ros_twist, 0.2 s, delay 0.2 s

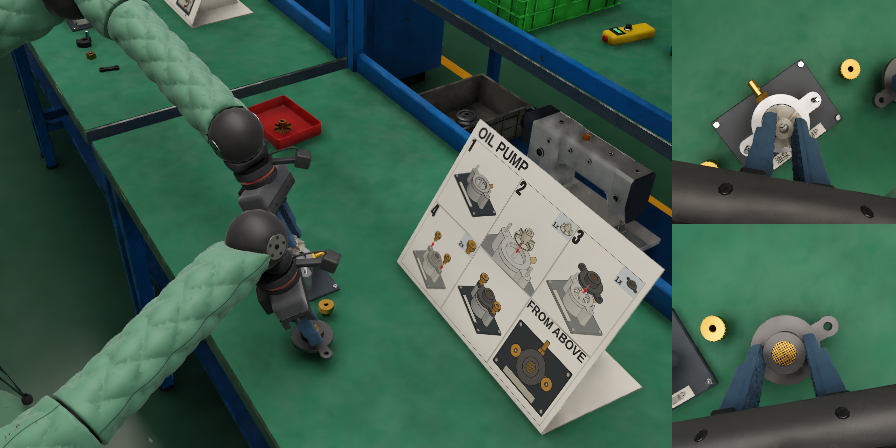R 796 -537 47, 34 -6 -94, -16 -99 0, 37. L 822 -360 91, 32 -25 -91, -63 -78 0, 16. Camera 535 -1366 966, 27 73 -63, 93 -35 -1

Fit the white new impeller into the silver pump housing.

right_twist: {linear: {x: 0.001, y: 0.001, z: 0.000}, angular: {x: 0.00, y: 0.00, z: 0.00}}
right_gripper: {position: 0.027}
left_twist: {linear: {x: 0.002, y: 0.002, z: -0.027}, angular: {x: 0.00, y: 0.00, z: 0.00}}
left_gripper: {position: 0.000}
